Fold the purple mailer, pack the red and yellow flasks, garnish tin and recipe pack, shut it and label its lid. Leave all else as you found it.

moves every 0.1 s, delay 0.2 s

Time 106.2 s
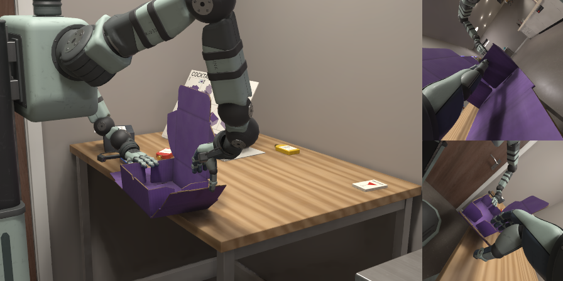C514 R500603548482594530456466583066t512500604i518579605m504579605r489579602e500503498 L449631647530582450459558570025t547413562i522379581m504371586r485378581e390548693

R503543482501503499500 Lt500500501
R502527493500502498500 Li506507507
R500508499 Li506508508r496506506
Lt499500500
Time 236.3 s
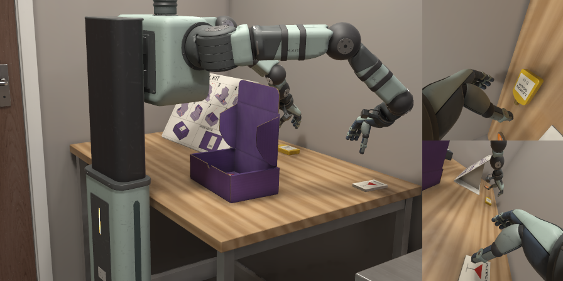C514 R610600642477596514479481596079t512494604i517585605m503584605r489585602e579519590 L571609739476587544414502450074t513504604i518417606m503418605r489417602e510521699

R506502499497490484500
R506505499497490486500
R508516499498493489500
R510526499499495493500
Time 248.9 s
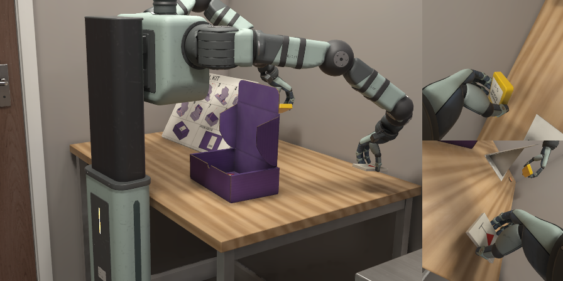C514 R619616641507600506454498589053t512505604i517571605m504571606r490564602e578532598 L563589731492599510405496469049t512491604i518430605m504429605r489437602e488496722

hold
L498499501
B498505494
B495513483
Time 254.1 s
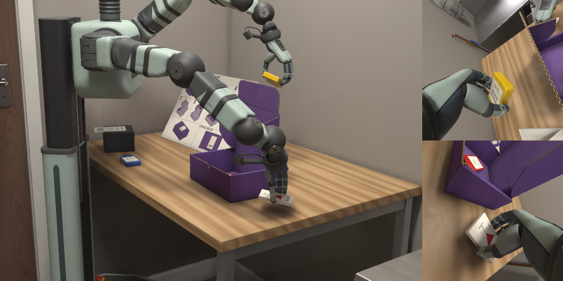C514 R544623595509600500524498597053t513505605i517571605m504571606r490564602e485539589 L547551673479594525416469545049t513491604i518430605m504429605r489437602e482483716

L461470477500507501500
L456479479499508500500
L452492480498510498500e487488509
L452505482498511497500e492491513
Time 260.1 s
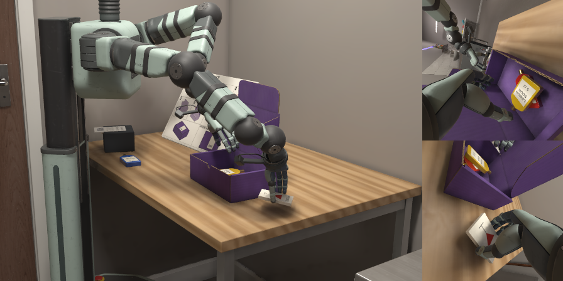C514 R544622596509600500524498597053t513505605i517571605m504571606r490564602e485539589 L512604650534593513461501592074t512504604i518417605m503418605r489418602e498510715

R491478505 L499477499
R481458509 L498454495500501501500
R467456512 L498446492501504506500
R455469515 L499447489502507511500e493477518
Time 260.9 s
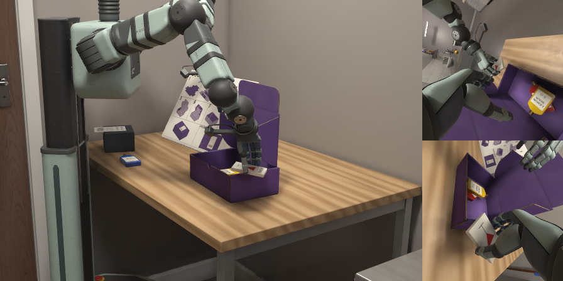C514 R522604606512599502527495596053t512505605i517571605m504571606r490564602e485504601 L512572644516598513475491596074t512504604i518417605m503418605r490417602e492494724

R479497552501509500500e505486534 L508458529500509512500
R486500555500509501500e506490538 L508466540500508509500
R493502556498509502500 L509473546500506507500
R497505555497510503500 L508478548500505505500
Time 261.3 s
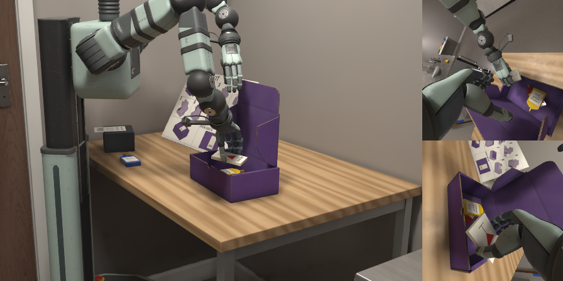C514 R513603628512599503540492591053t512505604i517571605m504571606r490564602e486496615 L515554654501599513490487599074t512504604i518417605m503418605r490417602e490488736

R501509553497509502500 L507482550500505503500e494499538
R503512548497506501500 L507485551500504503500
R503509530499503501500 L507488552499503502500
L506490551499503501500
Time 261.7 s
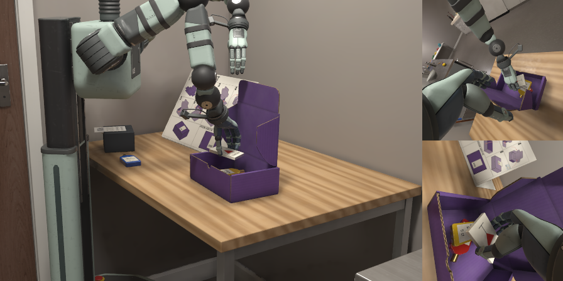C514 R513607651509600497552498586053t512505605i517571605m504571606r490564602e488495636 L519545676495599512498488599074t512504604i518417605m503418605r490417602e487487753

L505492550500503501500
R498499498 L505493550
L505495552500502500500
L505497553500503500500
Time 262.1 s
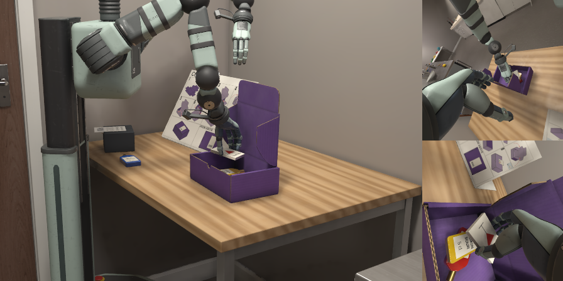C514 R514608653508600497552498585053t512505604i517571605m504571606r490564602e488496638 L522542699494599511502489599074t512504604i518417605m503418605r490417602e480487768

L505499554500502500500
L504500552499501499500e488503517
L503502551500502499500e489503515
L503504552500502499500
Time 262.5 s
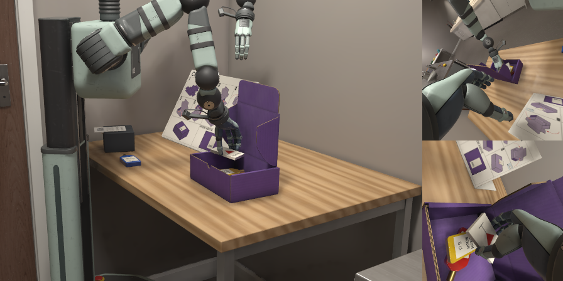C514 R514608654508600497552498585053t512505605i517571605m504571606r490564602e488496638 L525541722495599509505491599074t512504604i518417605m503418605r490417602e472487778

L502506551500502499500
L502508551500501498500
L502511551500501498500
L502514550499502498500
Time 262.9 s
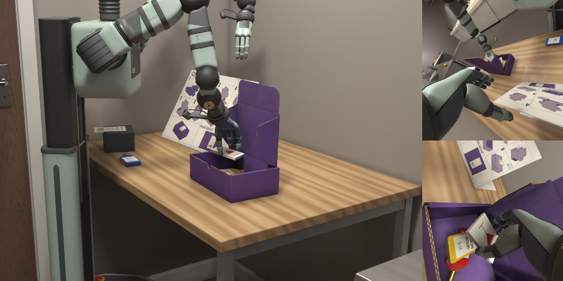C514 R514608654508600497552498585053t512505605i517571605m504571606r490564602e488496638 L526544745497600507508493599074t512504604i518417605m503418605r490417602e467487783

L501517549499502497500
L500520548500501496500
L500524546500501496500
L500527543499501497500
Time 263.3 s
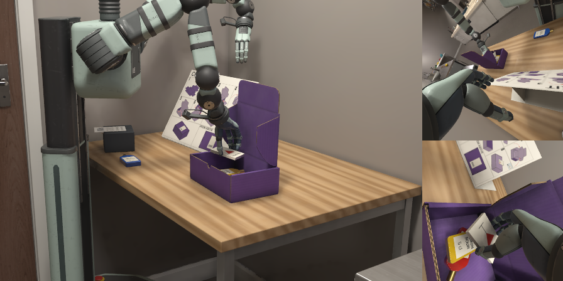C514 R514608654508600497552498585053t512505604i517571605m504571606r490564602e488496638 L528553770502600505510495599074t512504604i518417605m503418605r490417602e466489786

L499531541499501496500
L499535538499501496500
L498539533500500496500
L498542527
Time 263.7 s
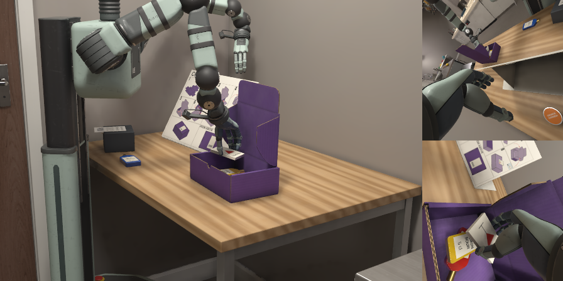C514 R514608654508600497552498585053t512505605i517571605m504571606r490564602e488496638 L529566786507600502511497599074t512504604i518417605m503418605r490417602e468496790

L498546522
L498549516
L498550510
L498548506
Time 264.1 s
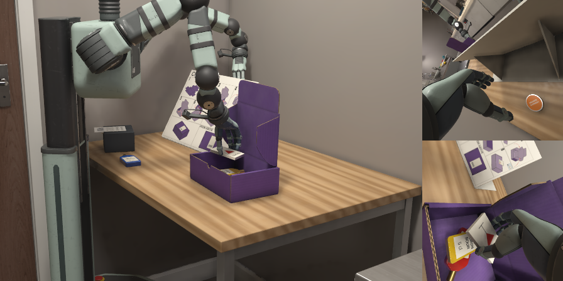C514 R514608654508600497552498585053t512505604i517571605m504571606r490564602e488496638 L529590797508600502511497599074t512504604i518417605m503418605r490417602e472508794

L498528502
L498508500500500499500
hold
hold
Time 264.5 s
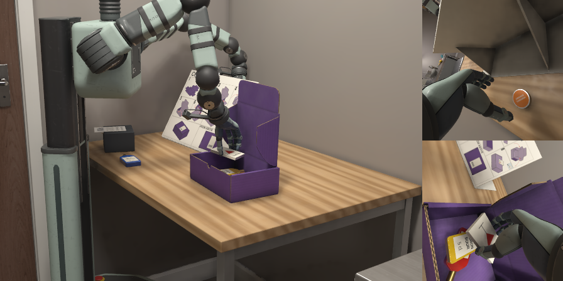C514 R514608654508600497552498585053t512505605i517571605m504571606r490564602e488496638 L529600799509600502510497599074t512504604i518417605m503418605r490417602e474516795

hold
hold
R500500499 L499499498
R501501497 L499498497
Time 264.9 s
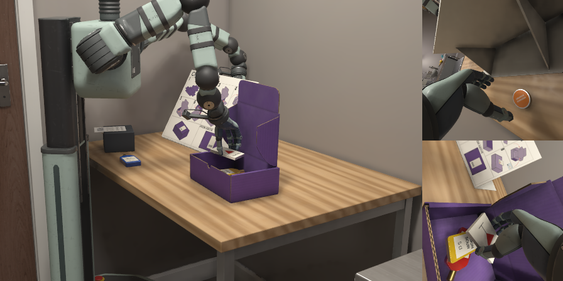C514 R514608654508600497552498585053t512505605i517571605m504571606r490564602e488496638 L528600799509600502510497599074t512504604i518417605m503418605r490417602e474516795

hold
L498498498
hold
R499499499
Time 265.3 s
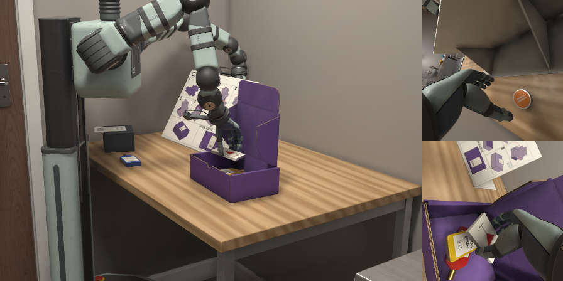C514 R514608653508600497552498585053t512505604i517571605m504571606r490564602e488496637 L528600798509600502511497599074t512504604i518417605m503418605r490417602e474516795

hold
R498509497
R496523496
R496528496
R498525497
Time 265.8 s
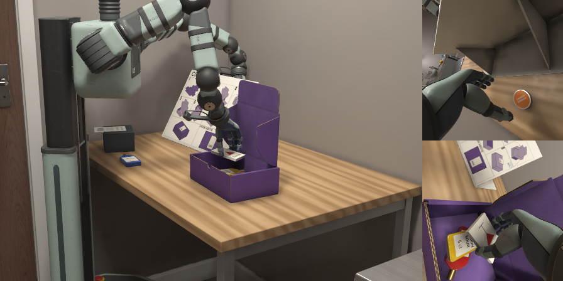C514 R514611652508600497552498585053t512505604i517571605m504571606r490564602e491501636 L528600798509600502511497599074t512504604i518417605m503418605r490417602e474516795

R499519499
R499513500499500499500
R498507499
Rt501516499i500491500m499496500
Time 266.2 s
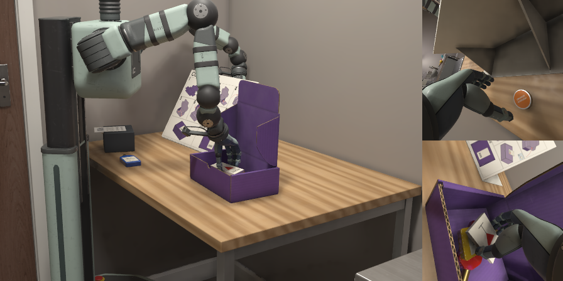C514 R514621652508600497552498585053t512505604i517571605m504571606r489564602e494508634 L528600798509600502511497599074t512504604i518417605m503418605r490417602e474516795

hold
hold
R498505498
hold
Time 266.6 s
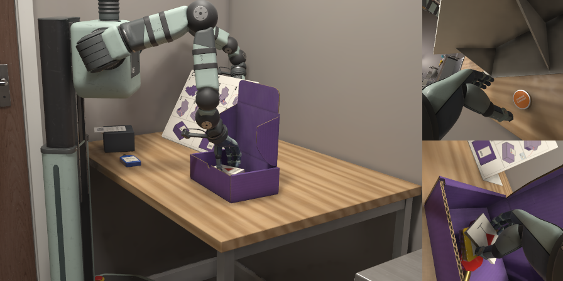C514 R514621652510599497552497585054t513505604i518571606m503571606r489564601e494509634 L528600798509600502510497599074t512504604i518417605m503418605r490417602e474516795

R498503498t500510500i500494500m500497500
R497497497t500502500i500499500m500499500r500500501
R497489496t500499500i500501500m500501500r500501500
R498478498
R498469499t500499500i500501500m500501500r500502499
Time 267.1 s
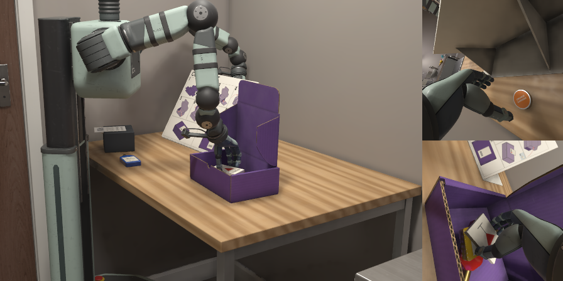C514 R513620651509600497552498585055t513504604i518572606m503572606r489564602e493506634 L528600798509600502511497599074t512504604i518417605m503418605r490417602e474516795

R497462499i500501500m500501500r500502500
R498461496500499500500t500496500i500504500m500504500r500504500
R499470484500493500500t500494500i500507500m500508500r500511501
R497481471499488499500i500507500m500508500r500513501e493489482
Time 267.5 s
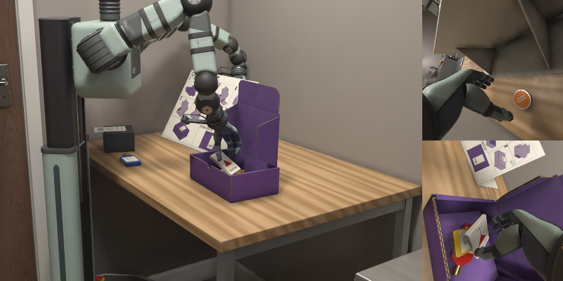C514 R513606651509600496552498585058t513503604i518573606m503573606r489566601e486492636 L528600798509600502511497599074t512504604i518417605m503418605r490417602e474516795

R494487463499486498500m501505499r500511500
R490487463499485498500r500506500
R485484469499484498500
R481481474499484498500t500501500
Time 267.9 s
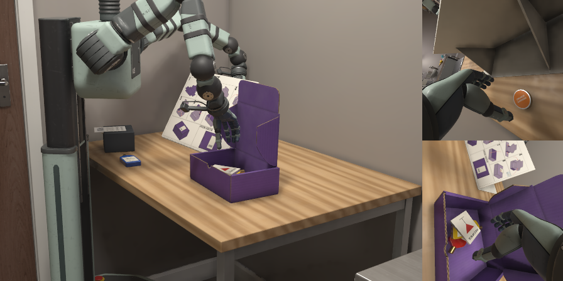C514 R511598638512599497536499593071t513497604i518581606m503581605r489580602e483488625 L528600798509600502511497599074t512504604i518417605m503418605r490417602e474516795

R481479476499485499500
R482478474499485499500
R484479469500485498500
R488482469500487499500
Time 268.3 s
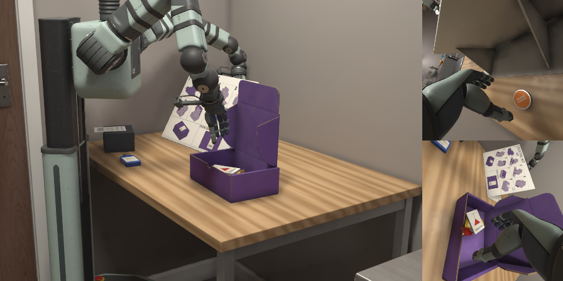C514 R504589627515599498512500599071t513498604i518581606m504581605r489581602e477482619 L528600798509600502510497599074t512504604i518417605m503418605r490417602e474516795

R493490481500493500500
hold
hold
hold
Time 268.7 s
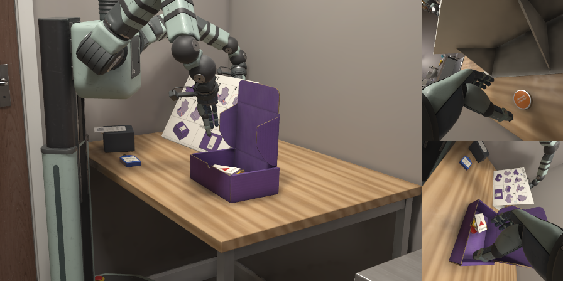C514 R500583617517598501497500600071t513498604i518581606m504581605r489581602e474480615 L528600798509600502510497599074t512504604i518417605m503418605r490417602e474516795

R499500499
hold
hold
hold
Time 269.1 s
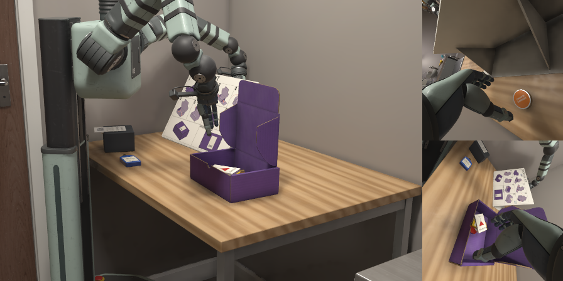C514 R500583617517599500497500600071t513498604i518581606m504581605r489581602e474480615 L528600798509600502511497599074t512504604i518417605m503418605r490417602e474516795

R499500499 L499518499500498500500
L499537499501495500500
L499541501501495500500
L499534500500496499500
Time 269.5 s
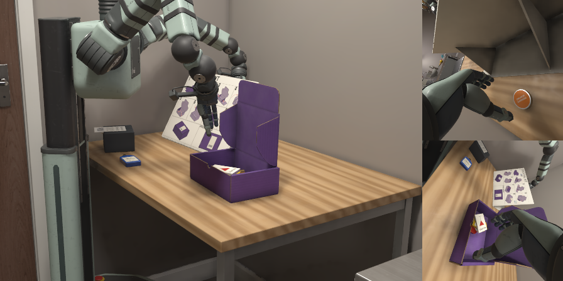C514 R500583617517599500497500600071t513498604i518581606m504581605r489581602e474480614 L528606798509600503508497600074t512504604i518417605m503418605r490417602e475521795

L498529499
L498522499
L499512499501500500500
L499503499
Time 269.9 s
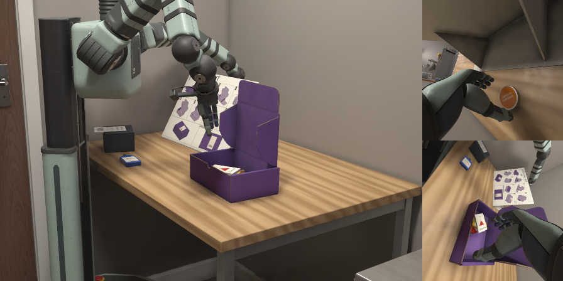C514 R500583617517599500497500600071t513498604i518581606m504581605r489581602e474480615 L528621798509600503504496600074t512504604i518417605m503418605r490417602e476531795

hold
hold
L499506500
L500513501
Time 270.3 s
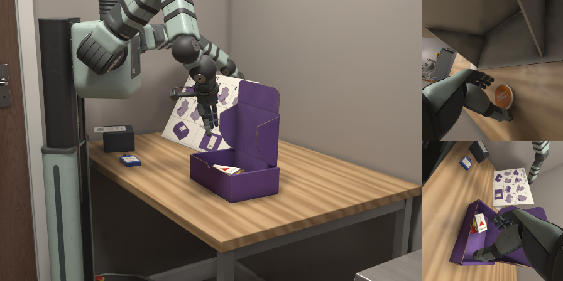C514 R500583617517599500497500600071t513498604i518581606m504581605r489581602e474480615 L528623798509600504504496600074t512504604i518417605m503418605r490417602e477532795

L500513500
L499509499
L498506499
L499505499
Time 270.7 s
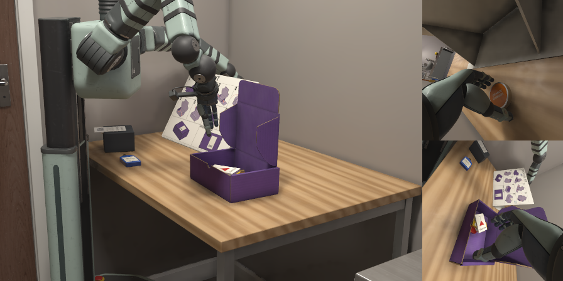C514 R500583617517599500497500600071t513498604i518581606m504581605r489581602e474480615 L529628799508600504504496600074t512504604i518417605m503418605r490417602e478537794

L499503499
hold
hold
Lt500498500i500501500m500502500r500502500
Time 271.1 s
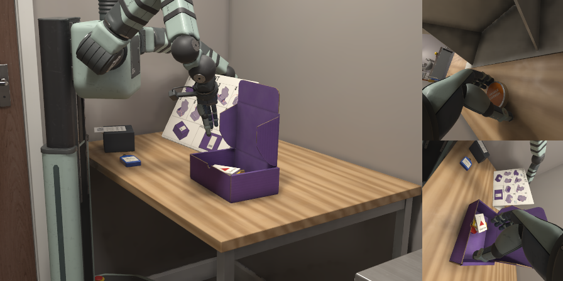C514 R500583617517599500497500600071t513498604i518581606m504581605r489581602e474480615 L529630799509600504504496600074t512504604i518417605m503418605r490417602e478538793

L499500499t500495500i500504500m500505500r500505500
Li500505500m500505500r500505500
Lt500496500i500505500m500505500r500505500
Lt500495500i500506500m500505500r500505500
Li500506500m500505500r500505500
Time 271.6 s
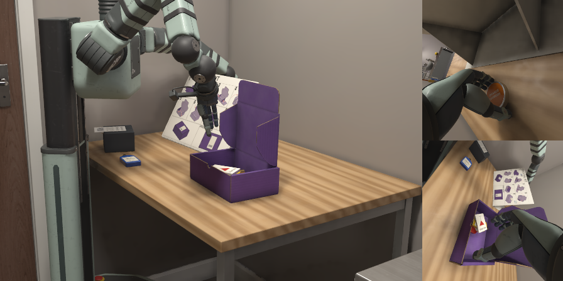C514 R500583617517599500497500600071t513498604i518581606m504581605r489581602e474480615 L529630798509600503504496600066t512500605i518419605m503422605r490422602e478538793

Lt500496500i500507500m500505500r500505500
Lt500496500i500507500m500505500r500505500
Lt500496500i500507501m500505500r500505500
Lt500501500i500507501m500499500r500505500
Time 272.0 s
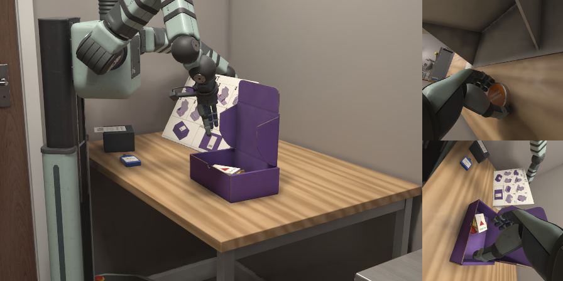C514 R500583617517599500497500600071t513498604i518581606m504581605r489581602e474480615 L529630798509600504504496600057t512495605i518424605m504428605r490428602e478538793

Lm500499500r500505500
Li500505500r500505500
Lr500505500
Li500504500r499500500
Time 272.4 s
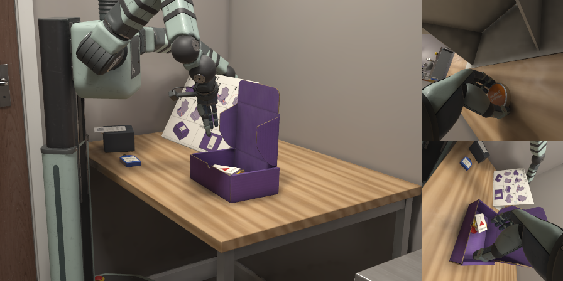C514 R500583617517599500497500600071t513498604i518581606m504581605r489581602e474480615 L529629798509600503504496600055t513496605i517428606m503428605r490434602e478538793

L498500501i500505500r500499500
L498496501
L499491500i500505500
L499481499t500495500i500501500m500501500
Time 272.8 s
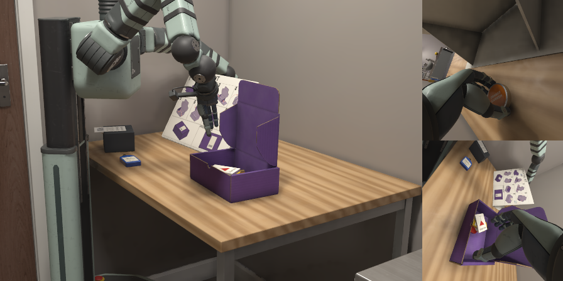C514 R500583617517599500497500600071t513498604i518581606m504581605r489581602e474480615 L529629798509600504504496600055t513497605i517431605m503428605r490435602e478538794

L499474499t501488500i500503500m500503500r500501500
L499481499t501482499i500507499m500505499r500502500
R498500499 Li500509499
L499498499t501484499i500512499m500506499r500502500
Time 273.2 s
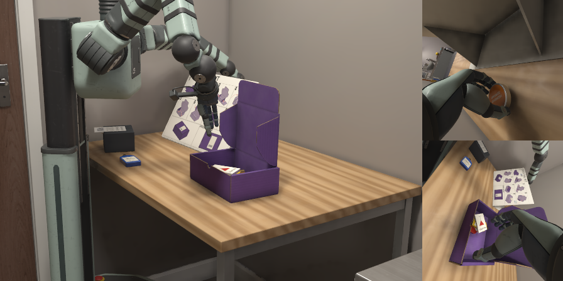C514 R500583617517599500497500600071t513498604i518581606m504581605r489581602e474480615 L529621799509600504504496600052t513494605i518431606m503429605r490435602e477531795

Lr500502500
hold
L499495499r500502500
L499478499
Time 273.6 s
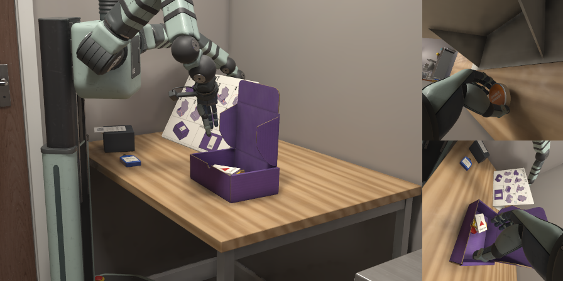C514 R500583617517599500497500600071t513498604i518581606m504581605r489581602e474480615 L529621799509600504504496600050t513493605i518432606m503430605r490437602e477530795

L499460499
L499452498
L499451497500499499500t500483498r500499500
L500455489502495496500
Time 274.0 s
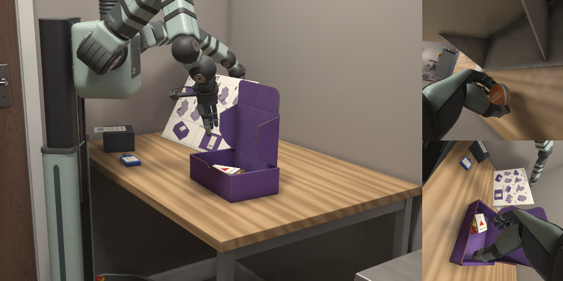C514 R500583617517599500497500600071t513498604i518581606m504581605r489581602e474480615 L529609799509600504504496600050t513494605i518432606m503430605r490438602e474520796

L501459480503491493500
L504460472503491494500r500501500
L508460468502493496500e483485503
L510460466500494497500e490488500
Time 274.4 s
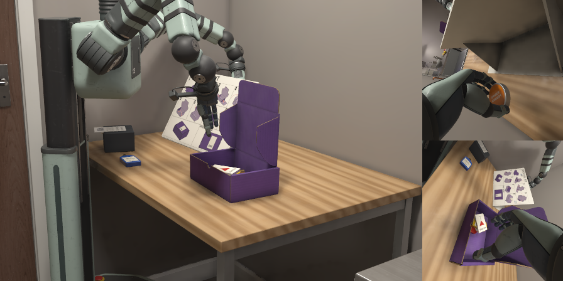C514 R500583617517599500497500600071t513498604i518581606m504581605r489581602e474480615 L530591793515598508494493600050t512493604i518432606m503430605r490437602e462507799

L511461465500495498500e495486496
L510461463500495499500
L508462462499496500500
L506465461499496500500
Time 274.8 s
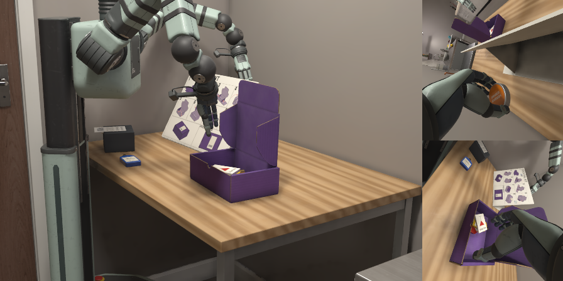C514 R500583617517599500497500600071t513498604i518581606m504581605r489581602e474480614 L534573778519598511485492598050t512493604i518432606m503430605r490437602e459501798

L505467458498496500500
L501472456498496501500
L497477453498496502500
L492484451497497503500
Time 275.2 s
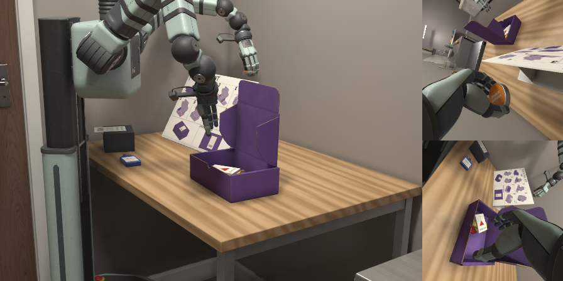C514 R500583617517599500497500600071t513498604i518581606m504581605r489581602e474480615 L537559761517598511478493597050t512493604i518432606m503430605r490437602e460494793

L489491450497497503500
L485497450497497504500
L482501451497497505500e511498492
L483499451498498504500e513497489
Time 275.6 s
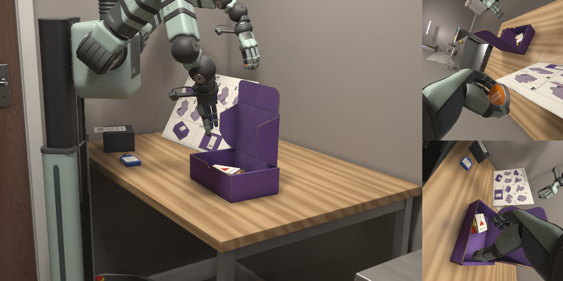C514 R500583617517599500497500600071t513498604i518581606m504581605r489581602e474480615 L533553739512599509474495596050t512493604i518432606m503430605r490437602e462491789

L485496454498499502500
L491496472t501483498i498511498
L496498491
hold
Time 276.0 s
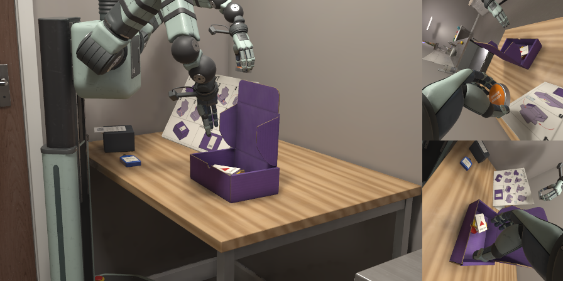C514 R500583617517599500497500600071t513498604i518581606m504581605r489581602e474480615 L527553719507600507471496596050t512493604i518432606m503430605r490437602e466489785

hold
hold
hold
L499499500
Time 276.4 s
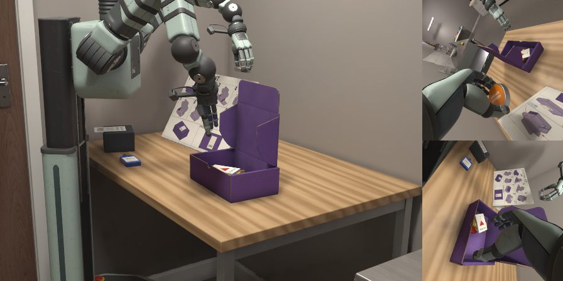C514 R500583617517599500497500600071t513498604i518581606m504581605r489581602e474480615 L526553719507600506471496596050t513493604i517431605m503430605r489437602e467489785

L499499501
hold
hold
hold
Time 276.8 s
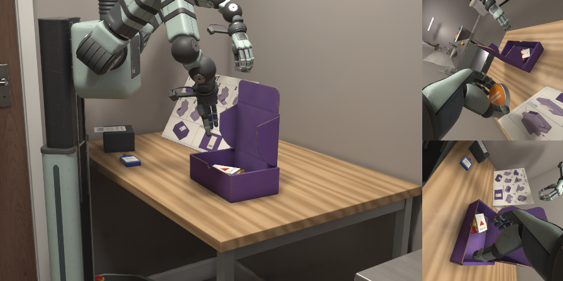C514 R500583617517599500497500600071t513498604i518581606m504581605r489581602e474480615 L526553719507600506471496596050t513493604i517431605m503430605r489437602e466489785

R499499500
R499494500e503497502 L499494500e502494498
R499487500e503489502 L499487500e502487498
R499484499e502485500 L499483500e502483498
R499485500e501486499 L498485500e502485498
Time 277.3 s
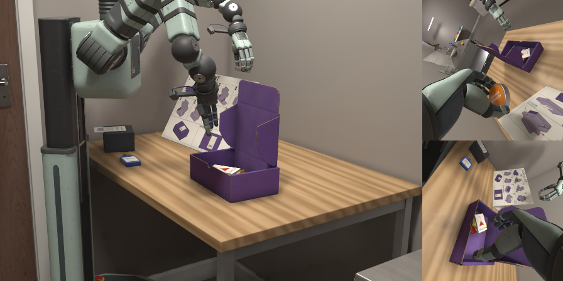C514 R500581617517599501497500600071t513498604i518581606m504581605r489581602e474478615 L527551719507600506471496596050t513493604i517431605m503430605r489437602e466486785

R499492500e501493499 L498491500e502492499
hold
hold
R499499500
